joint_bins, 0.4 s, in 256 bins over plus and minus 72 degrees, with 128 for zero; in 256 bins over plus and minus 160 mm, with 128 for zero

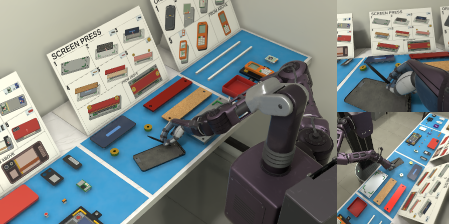R joints 92 46 -116 125 13 -44 143, 489 -19 37, 13 69 -71, 99 -15 4, 2, tips 13 32 104, 21 47 105, 4 46 104, -8 34 49, -17 32 45. Torso joints 547. Base. Camera -378 609 1105, 60 -45 -66, -59 -81 0

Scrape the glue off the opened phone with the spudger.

126 95 134 110 136 115 135 0 128 128 128 128 128 128 128 128 128 128 128 128 128 128 128 128 128 128 128
